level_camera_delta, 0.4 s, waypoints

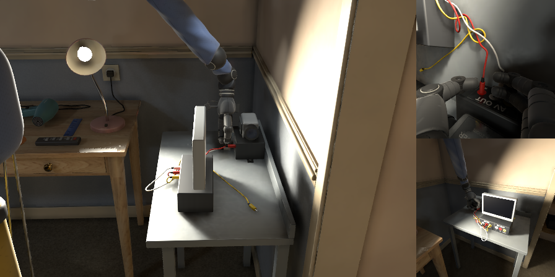R 71 744 1396, -1 89 -45, -5 45 89, 24, tips 0 -24 158, 15 22 160, -15 22 160. Base. Camera 787, 0 46 89, 100 0 0

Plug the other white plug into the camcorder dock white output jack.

R504516488500500500501t500499501i500501500m500501500 B500500500
